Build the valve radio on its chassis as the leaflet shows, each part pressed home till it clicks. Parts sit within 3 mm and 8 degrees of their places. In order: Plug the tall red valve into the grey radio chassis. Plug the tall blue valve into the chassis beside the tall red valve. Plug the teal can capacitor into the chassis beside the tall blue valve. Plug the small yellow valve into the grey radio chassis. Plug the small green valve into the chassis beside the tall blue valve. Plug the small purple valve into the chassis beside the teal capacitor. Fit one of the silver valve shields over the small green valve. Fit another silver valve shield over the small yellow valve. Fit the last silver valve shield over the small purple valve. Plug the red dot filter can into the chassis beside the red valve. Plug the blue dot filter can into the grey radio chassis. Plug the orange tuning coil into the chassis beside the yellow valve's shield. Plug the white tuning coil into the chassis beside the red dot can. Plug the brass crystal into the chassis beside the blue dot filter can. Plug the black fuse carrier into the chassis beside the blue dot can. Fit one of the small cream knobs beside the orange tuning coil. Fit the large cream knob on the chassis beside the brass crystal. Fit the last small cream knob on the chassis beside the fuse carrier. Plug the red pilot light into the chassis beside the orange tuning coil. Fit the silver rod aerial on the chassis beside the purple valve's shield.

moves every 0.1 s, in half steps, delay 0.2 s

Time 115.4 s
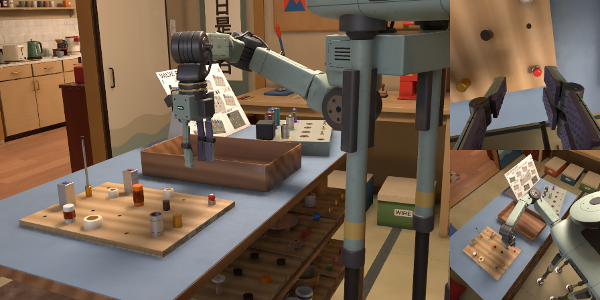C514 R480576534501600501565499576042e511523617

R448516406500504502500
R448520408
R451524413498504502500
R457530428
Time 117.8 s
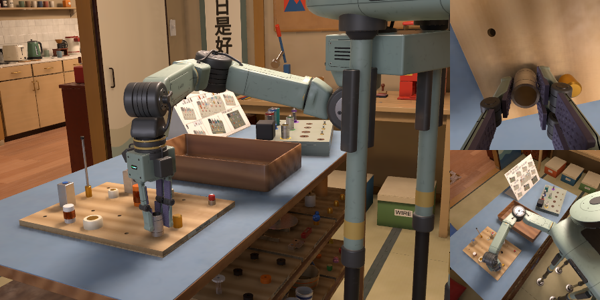C514 R461597497500600500570500572026e491532583

hold
hold
R498486500
R499472504
R509460521
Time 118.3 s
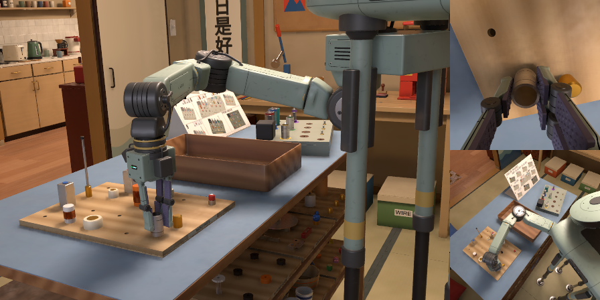C514 R461597497500600500570500572025e491532583

R520456545
R533458571e529482572
R541464588
R543470599
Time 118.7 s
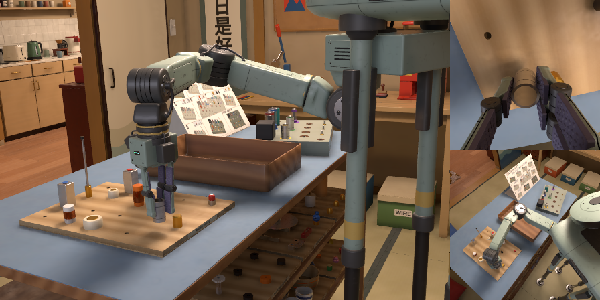C514 R463589502500600500570500572025e493528588

R545474603
R547478603
R549478605
R545482601e571504586
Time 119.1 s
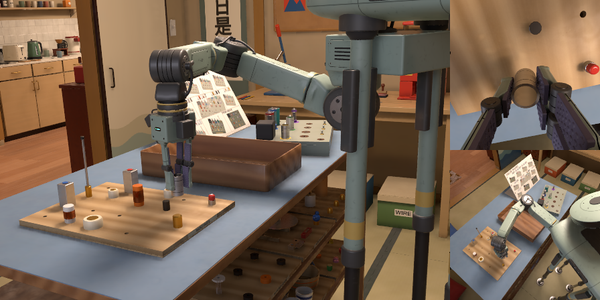C514 R472583522499600499570501572025e503525607

R545484601e576510583
R547484603e584512580
R547484603e589512572
R547486603e596518569
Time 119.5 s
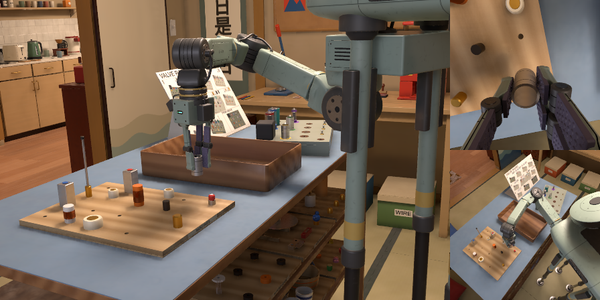C514 R482578544499600499570501572025e519525627

R547486605e600522564
R545486603e600526554
R545486603e613508543
R547488603e625496533
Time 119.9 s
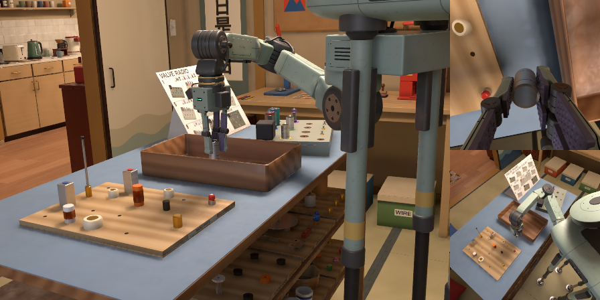C514 R492575566499600499570501572025e540529642

R547488605e632486522
R547488605e630490511
R547488605e627488501
R547488603e616490491
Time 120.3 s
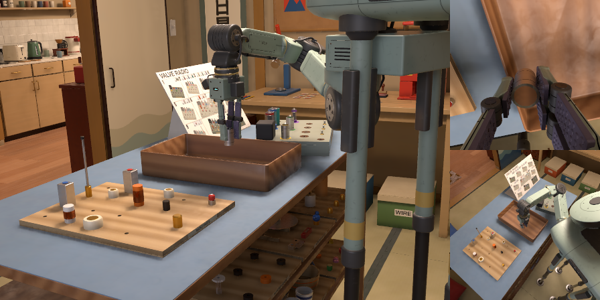C514 R502573587500600499570501572025e565529649

R547488603e606502490
R547490605e602494479
R547490603e592494476
R547490603e583484469
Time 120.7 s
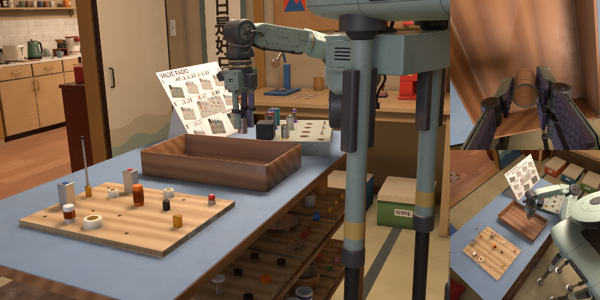C514 R512570610500600499570501572025e591529649

R547490603e570492471
R545490603e555502477
R545490601e548488474
R547490603e542486475
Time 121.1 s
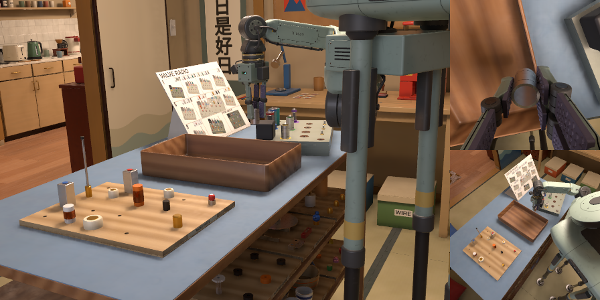C514 R522568632500600499570501572025e609527643

R547490605e530500484
R545494605
R545494605e513494490
R545494603e510480487
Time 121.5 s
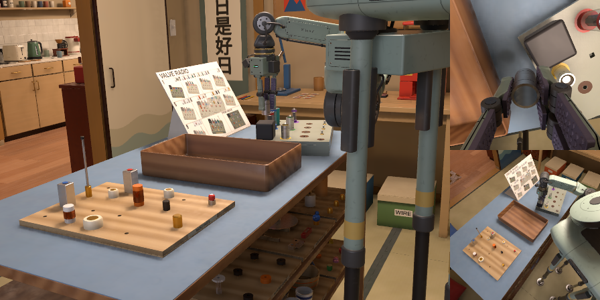C514 R532566653500600499570501572025e618526638

R545492603e503488494
R545494605
R545498605
R545500605
